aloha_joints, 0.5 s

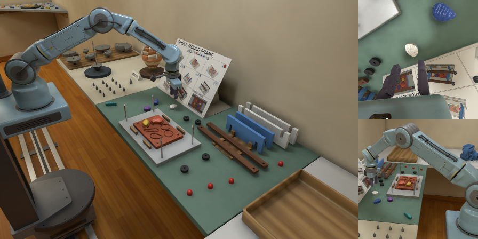R joints 22 58 -11 67 -7 66 -40, 635 -301 81, 0 1 -100, 21 98 1, 38. Torso joints 511. Base. Camera 13 -1243 657, 48 68 -55, 82 -58 0
[0.393, 1.012, -0.186, 1.177, -0.114, 1.145, -0.704, 0.53, 0.511, 0.000, 0.000, 0.000]

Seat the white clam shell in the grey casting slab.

[0.430, 1.006, -0.115, 1.217, -0.161, 1.096, -0.904, 0.53, 0.511, 0.000, 0.000, 0.000]
